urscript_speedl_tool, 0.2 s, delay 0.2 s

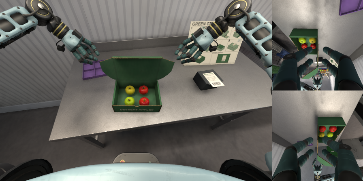R 215 308 422, -60 80 -1, 2 0 -100, 21, tips 19 -19 131, 19 19 131, -19 19 131, -19 -19 131. L -207 311 420, 56 83 1, 0 0 100, 25, tips 19 21 131, 19 -21 131, -19 -20 131, -19 20 131. Base. Head 0 54. Camera 560, 0 81 58, 100 0 0

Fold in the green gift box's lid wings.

speedl(in_tool([-0.001, 0.003, -0.002, 0.00, 0.00, 0.00]), a=5) # right
rq_move(206) # right
set_thumb([0.000, 0.000, 0.000]) # right
set_index([0.000, 0.000, 0.000]) # right
set_middle([0.000, 0.000, 0.000]) # right
set_ring([0.000, 0.000, 0.000]) # right
speedl(in_tool([-0.001, -0.002, 0.000, 0.00, 0.00, 0.00]), a=5) # left
rq_move(196) # left
set_thumb([0.000, 0.000, 0.000]) # left
set_index([0.000, 0.000, 0.000]) # left
set_middle([0.000, 0.000, 0.000]) # left
set_ring([0.000, 0.000, 0.000]) # left
set_base([0.000, 0.000, 0.00])
set_head([0.00, 0.00])
